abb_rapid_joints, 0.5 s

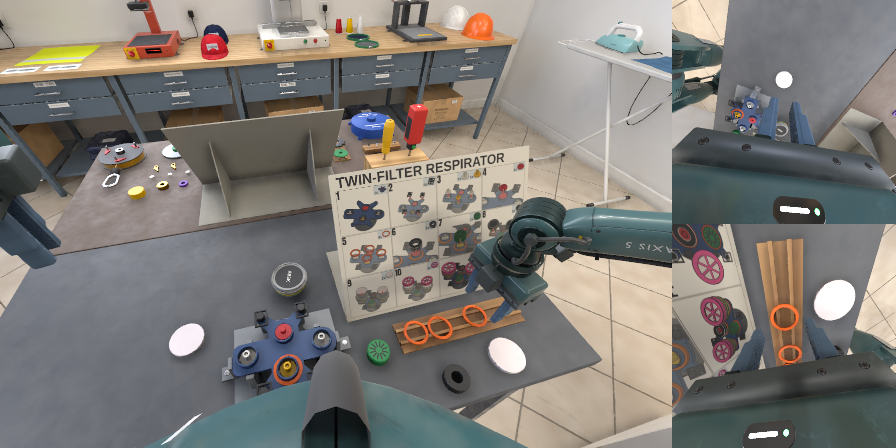R joints 88 60 -114 110 -100 66 -62, 405 -285 69, 0 1 -100, -92 -39 0, 58. L joints 125 80 -104 126 -73 103 -18, 325 332 318, 0 0 -100, 91 42 0, 17. Torso joints 498. Base. Head 0 45. Camera 111 0 568, 71 0 -70, 0 -100 0
T_ROB_R: MoveAbsJ [88.2,60.2,-113.7,109.5,-99.5,66.3,-61.6], vmax, fine, tool0;
T_ROB_R: g_MoveTo 57.7;
T_ROB_L: MoveAbsJ [125.0,80.0,-103.6,125.7,-72.9,103.4,-18.4], vmax, fine, tool0;
T_ROB_L: g_MoveTo 17.3;
Set_torso [497.6];
Set_base [0.0,0.0,0.0];
Set_head [0.0,44.7];

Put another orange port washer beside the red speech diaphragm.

T_ROB_R: MoveAbsJ [85.2,58.9,-114.4,107.7,-101.6,63.6,-61.1], vmax, fine, tool0;
Set_base [-0.2,-0.1,0.0];
